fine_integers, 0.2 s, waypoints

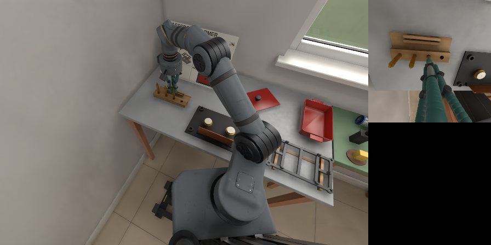R 607 180 897, 1 0 -100, 32 -95 0, 13. Base. Head -4 58. Camera 9 164 1517, 53 -4 -85, -7 -100 0
60654,17997,89717,30976,5067,97,1251,0,0,0,-708,10134

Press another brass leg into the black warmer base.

59729,16259,90917,30969,5039,51,0,-10,-30,0,-860,10142
